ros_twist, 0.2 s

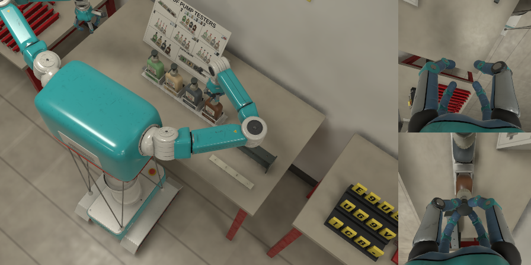R 416 -262 203, 2 1 -100, 65 -76 1, 22, tips 0 -17 122, 17 0 122, 0 18 122, -18 0 122. L 349 362 278, -1 1 -100, -49 -87 0, 50, tips 0 31 123, 31 0 123, 0 -32 123, -32 0 123. Base. Camera -433 -655 1796, 37 20 -91, 55 -83 4

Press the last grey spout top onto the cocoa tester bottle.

right_twist: {linear: {x: 0.000, y: 0.000, z: 0.006}, angular: {x: 0.00, y: 0.00, z: 0.00}}
right_gripper: {position: 0.007}
right_thumb: {thumb_x: 0.000, thumb_y: 0.000, thumb_z: 0.000}
right_index: {index_x: 0.000, index_y: 0.000, index_z: 0.000}
right_middle: {middle_x: 0.000, middle_y: 0.000, middle_z: 0.000}
right_ring: {ring_x: 0.000, ring_y: 0.000, ring_z: 0.000}
left_twist: {linear: {x: 0.000, y: 0.000, z: 0.000}, angular: {x: 0.00, y: 0.00, z: 0.00}}
left_gripper: {position: 0.050}
left_thumb: {thumb_x: 0.000, thumb_y: 0.000, thumb_z: 0.000}
left_index: {index_x: 0.000, index_y: 0.000, index_z: 0.000}
left_middle: {middle_x: 0.000, middle_y: 0.000, middle_z: 0.000}
left_ring: {ring_x: 0.000, ring_y: 0.000, ring_z: 0.000}
cmd_vel: {linear: {x: 0.000, y: 0.000}, angular: {z: 0.00}}
